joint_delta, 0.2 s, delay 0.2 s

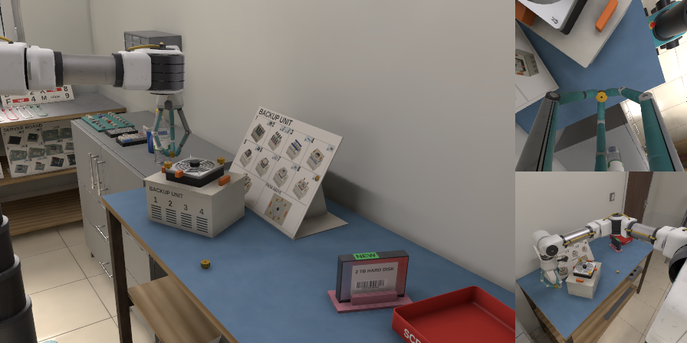R joints 87 14 -93 95 86 -87 -43, 559 65 962, -1 0 -100, -56 83 0, 16, tips 0 -14 198, 13 7 198, -12 7 199. Torso joints 416. Base. Camera -35 -1371 1463, 50 79 -35, 85 -53 1

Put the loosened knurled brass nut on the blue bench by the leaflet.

R414432464413417557873486t500509497i483492493m517492494
